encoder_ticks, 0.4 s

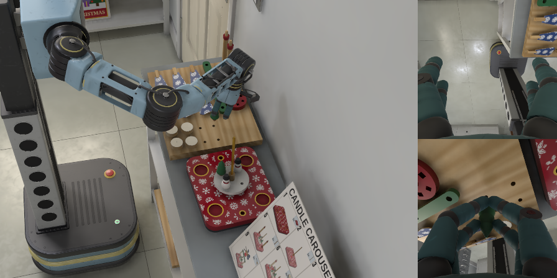R joints 74 43 -83 81 90 -88 157, 501 -213 103, -18 10 -98, -48 -88 0, 0, tips 19 -4 131, 19 8 131, -19 14 131, -19 -17 131. L joints 110 65 -89 117 -74 104 -37, 402 255 319, 0 0 -100, 0 -100 0, 112, tips 19 66 131, 19 -66 131, -19 -66 131, -19 66 131. Torso joints 726. Base. Camera 125 -1450 1475, 17 63 -76, 97 -22 4
2888,2534,1104,2973,3068,1041,3829,0,19,-4,131,19,8,131,-19,14,131,-19,-17,131,3298,2792,1041,3374,1211,3226,1631,112,19,66,131,19,-66,131,-19,-66,131,-19,66,131,726,0,0,2048

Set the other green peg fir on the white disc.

2957,2614,1124,2943,3111,963,3740,0,19,-2,130,19,4,129,-19,9,130,-19,-12,130,3296,2792,1040,3375,1209,3224,1631,112,19,66,131,19,-66,131,-19,-66,131,-19,66,131,727,0,0,2048
